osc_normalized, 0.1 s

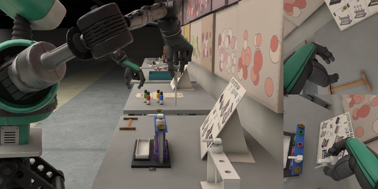R 514 -115 1185, -1 0 -100, 75 66 -1, 25, tips 15 26 124, 24 64 126, 6 67 126, -10 43 56, -22 42 51. L 522 406 1065, 0 0 -100, -98 21 0, 34, tips 15 -22 124, 23 -71 125, 6 -71 125, -10 -41 66, -22 -40 59. Base. Camera 83 -1092 1297, 30 94 -17, 95 -31 -1

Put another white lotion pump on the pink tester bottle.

[-0.013, 0.172, -0.042, 0.000, 0.000, 0.000, 0.79, 0.003, 0.006, 0.000, 0.000, 0.000, 0.000, 0.000, 0.000, 0.000, 0.000, 0.000, 0.000, 0.000, 0.000, 0.000, 0.000, 0.000, 0.000, 0.000, 0.000, 0.000, 0.29, 0.000, 0.000, 0.000, 0.000, 0.000, 0.000, 0.000, 0.000, 0.000, 0.000, 0.000, 0.000, 0.000, 0.000, 0.000, 0.000, 0.000, 0.000]
